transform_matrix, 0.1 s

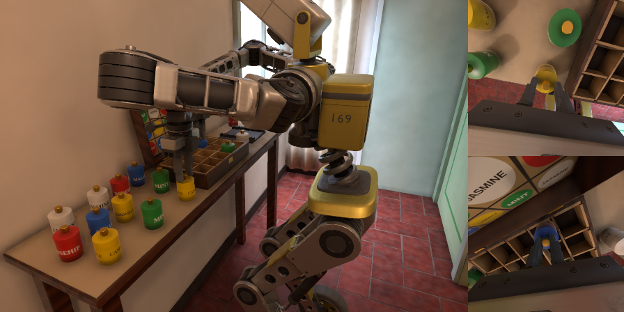R 435 -72 83, 0 -1 -100, -27 -96 0, 15. L 318 203 75, 0 0 -100, -2 -100 0, 34. Base. Camera -134 808 436, 41 -83 -39, -90 -43 -3
right matrix: 0.963 -0.269 0.002 0.435 -0.269 -0.963 -0.005 -0.072 0.003 0.005 -1.000 0.083; gripper: 0.015
left matrix: 1.000 -0.018 0.003 0.318 -0.018 -1.000 0.001 0.203 0.003 -0.001 -1.000 0.075; gripper: 0.034
base: 0.000 0.000 0.000

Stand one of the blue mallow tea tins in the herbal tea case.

right matrix: 0.963 -0.269 0.002 0.435 -0.269 -0.963 0.004 -0.072 0.001 -0.004 -1.000 0.082; gripper: 0.034
left gripper: 0.000
